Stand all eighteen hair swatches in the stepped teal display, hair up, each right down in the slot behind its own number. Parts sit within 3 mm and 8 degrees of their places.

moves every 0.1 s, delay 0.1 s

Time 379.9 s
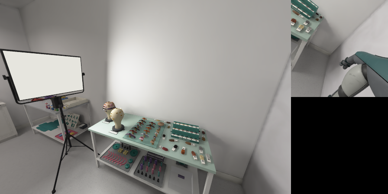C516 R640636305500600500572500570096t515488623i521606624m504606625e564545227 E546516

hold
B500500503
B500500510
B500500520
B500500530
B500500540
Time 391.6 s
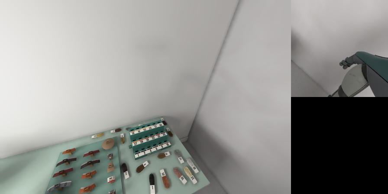C539 R660627221500600500598500520096t515488623i521606624m504606625e554537196 E578539

E601572
R500500499 E566547
hold
hold
hold
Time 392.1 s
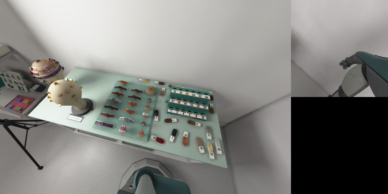C557 R641621158500600500597500477096t515488623i521606624m504606625e535531181 E603557

hold
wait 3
Rm500497500
Ri498500500m500480498
Ri496500500m500453483
Ri495500500m502445459
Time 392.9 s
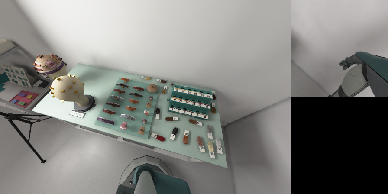C557 R641621157500600500597500476096t515488623i520606624m504592624e535531180 E603557

Rm502462455
Ri498500500m502486468
hold
hold
R497499516501497500500t500502501i500498501
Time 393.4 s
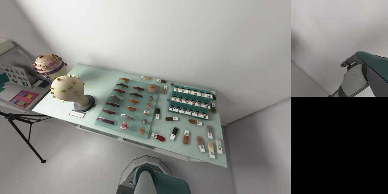C557 R641621157500600500597500476072t515488623i516605624m506544575e535531180 E603557

R494499533502495501500t500512501i500489501
R491499545502493501500i500489501
R490498551502491501500t500512501i500487500
R489498557503491502500t500507499i499487500
R489498562504490502500t500506499i500487500
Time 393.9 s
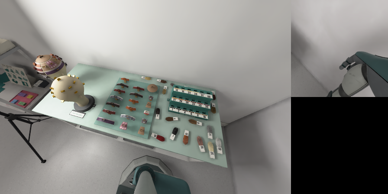C557 R637621177498600502599502488050t515502625i516590625m506544574e528530183 E603557

R489498563504490503500t500509499i500489500
R489498564504490503500t500511500i500495500
R489498565504491504500t500505500i500499500
R489498565504491504500t500505500i500492499m500500499
R488498565504492504500t500502500i500499500m500499500
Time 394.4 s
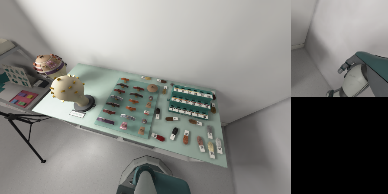C557 R631620209491599508599508506033t515513625i515578625m506544574e528530185 E603557

R488498565504492504500t500504500m500499500
R488498565503492505500t500507499i500495499m500500499
R488498565503493505500t500502500i500501500m500501500
R487498565503493505500
R487498565503494505500m500500501
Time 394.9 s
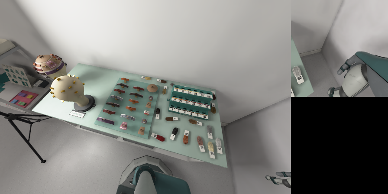C557 R625619242482598511597516521026t515518624i515574625m506544574e535531191 E603557

R488498566502495505500
R488499565502495505500
R487499564501495505500
R487498564501496505500
R487498564501496504500
